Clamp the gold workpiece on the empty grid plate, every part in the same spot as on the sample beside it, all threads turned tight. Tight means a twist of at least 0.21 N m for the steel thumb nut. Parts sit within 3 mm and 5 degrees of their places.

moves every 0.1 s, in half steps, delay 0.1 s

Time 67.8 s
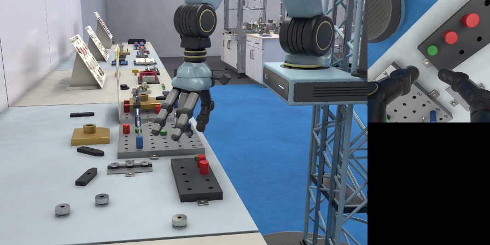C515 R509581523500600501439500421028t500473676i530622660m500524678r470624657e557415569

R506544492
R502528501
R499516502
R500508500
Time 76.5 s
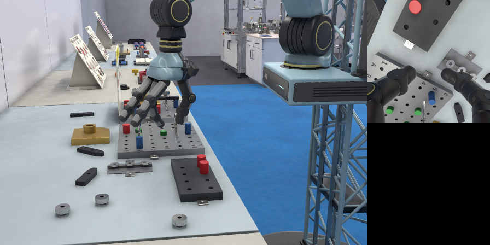C515 R494573522497600498420497440037t500468676i530624657m500529678r470624657e556416568

R579534446
R560548461
R532548480
R512538495
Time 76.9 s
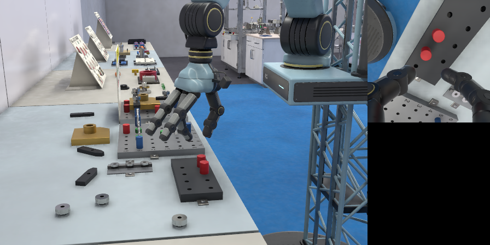C515 R511580510496600498420496440037t500468676i530624657m500529678r470624657e561417560

R501526503
R499516502499500502500
hold
hold
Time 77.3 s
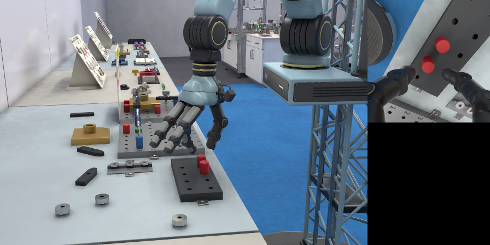C515 R512586509496600497420495440037t500468676i530624657m500529678r470624657e559420556

hold
R499500502
Rt500502500m500497500
R497502501t500505500m500494500
R498510499498498499500
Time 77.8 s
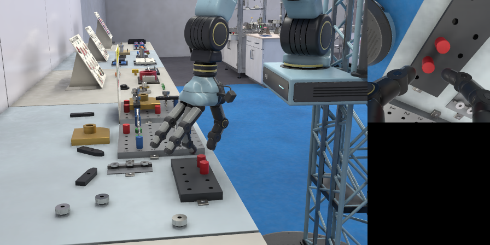C515 R512586509496600497420495440037t500469676i530624657m500529678r470624657e559420556

R498528499t500505500m500494500
R500542500t500505500m500494500
R500534500t500505500m500494500
R500518500500500500500t500505500m500494500
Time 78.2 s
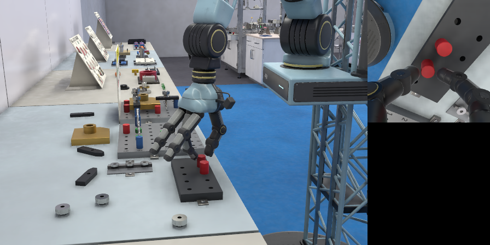C515 R512592509496600497420495440024t500474676i530624657m500522678r470624657e555422553

Rt500500501m500494500
Rt500502499i500499501m500495498
R502502501t500505498i500495505m500491496r500495504
R502500501t500509497i500493506m500488495r500493506
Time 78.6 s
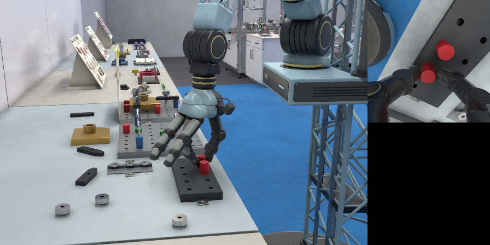C515 R512594509496600497421495440019t500476676i530624657m500518679r470624657e554424552

R502486501t500508497i500493506m500488495r500492506
R498470504500498500500t500508497i500492506m500488495r500492506
R491458518500490500500i500492506r500492506
R482458536500480500500i500492506r500492505
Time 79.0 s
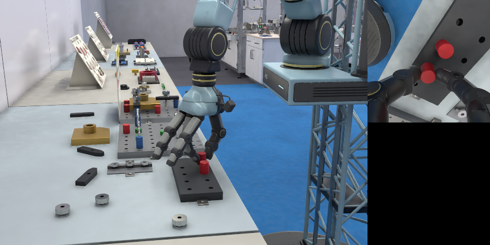C515 R512591509496600497421495439017t500477676i530616664m500518678r470616664e555422554

R471472557500468500500i500492505r500492505
R464486572500460500500i500493505r500492505
R461494577500456500500i500495503r500492505
R461496577500456500500i500496502r500492505
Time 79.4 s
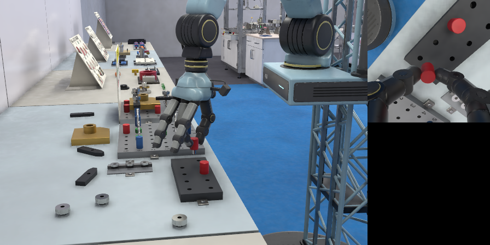C515 R506585521497600496436495423017t500477676i530607671m500518678r470606670e553418566

R461498577501456498500i500500499r500493504
R461500577501456498500i500498501
R462500575500456500500i500496502
R464500576502456501500i500494503
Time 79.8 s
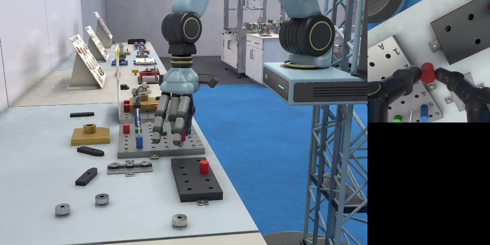C515 R498585537499600495466495406017t500477676i530604672m500518678r470598676e546417580

R463500578502456501500
R461502577500456500500
R465506570500462500500i500497501
R477514546500474500500
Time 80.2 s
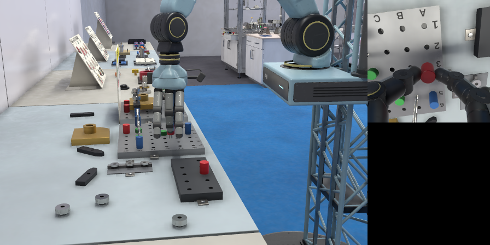C515 R490585554500600495499495400017t500477676i530598675m500518678r470597676e540418594

R489518521500486500500i500497501
R496518507
R499512502502500501500
R500506500
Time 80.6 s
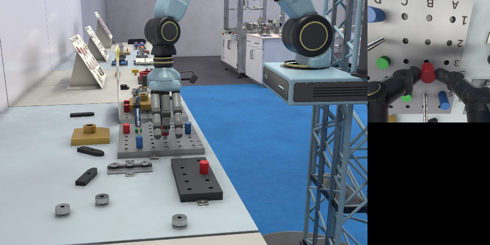C515 R487588560501600495512495401017t500477676i530595676m500518678r470597676e535420599

hold
hold
R500500500
R501504498
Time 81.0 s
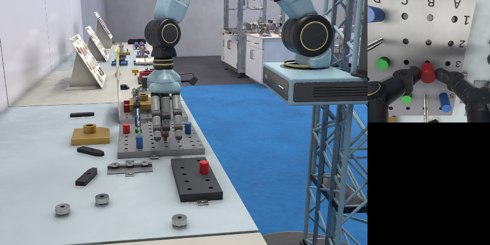C515 R487589560501600495512495401017t500477676i530595676m500518678r470597676e535421598

R501508498501500498500
R500512500
R500516500
R502518501
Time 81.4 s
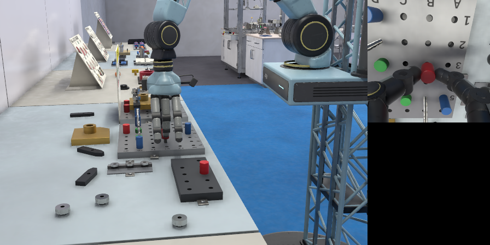C515 R487591560502600496512496401017t500477676i530595676m500518678r470597676e533422597

R500512500
R500504500
hold
hold
